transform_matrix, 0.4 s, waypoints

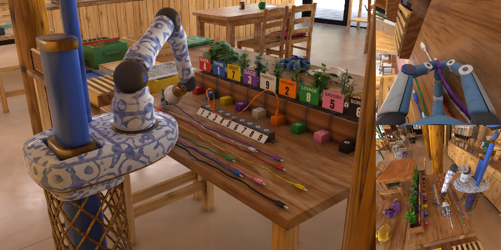R 447 447 845, -2 83 -55, 0 -55 -83, 6, tips 0 -12 145, 10 6 145, -9 5 145. Base. Camera -537 -1203 1505, 52 77 -38, 82 -57 -4
matrix: 1.000 0.001 -0.017 0.447 0.014 -0.552 0.834 0.447 -0.009 -0.834 -0.552 0.845; gripper: 0.006; thumb: 0.000 -0.012 0.145; index: 0.010 0.006 0.145; middle: -0.009 0.005 0.145
base: 0.000 0.000 0.000

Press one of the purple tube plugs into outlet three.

matrix: 1.000 0.009 -0.019 0.447 0.021 -0.673 0.739 0.447 -0.006 -0.739 -0.673 0.870; gripper: 0.037; thumb: 0.000 0.018 0.122; index: -0.027 -0.015 0.108; middle: 0.027 -0.016 0.108
